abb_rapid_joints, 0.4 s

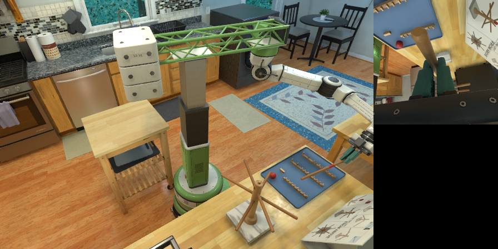R joints 32 82 93 56 -126 -81 91, 476 -575 232, -65 -8 -76, 12 -99 0, 11. Torso joints 558. Base. Camera -385 -1072 1053, 18 76 -63, 96 -26 -5
MoveAbsJ [32.0,81.6,92.8,55.6,-125.9,-81.5,91.0], vmax, fine, tool0;
g_MoveTo 10.6;
Set_torso [557.9];
Set_base [0.0,0.0,0.0];

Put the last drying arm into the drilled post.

MoveAbsJ [41.4,88.3,91.2,50.0,-129.9,-86.9,89.3], vmax, fine, tool0;
g_MoveTo 0.0;
Set_torso [556.2];
